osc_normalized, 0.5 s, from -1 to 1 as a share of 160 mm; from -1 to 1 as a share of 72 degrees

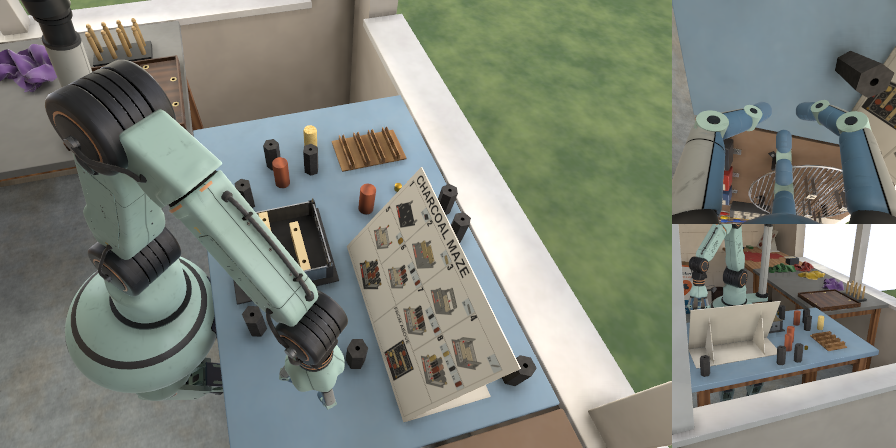R 245 -283 133, -1 -5 -100, 97 -25 0, 30, tips 0 -23 146, 19 12 146, -20 11 147. Base. Camera 225 -464 932, 14 53 -84, 97 -24 1

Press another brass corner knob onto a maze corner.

[0.142, 0.481, -0.012, 0.008, 0.002, 0.056, 0.57, 0.000, 0.000, 0.000, 0.000, 0.000, 0.000, 0.000, 0.000, 0.000, 0.000, 0.000, 0.000]
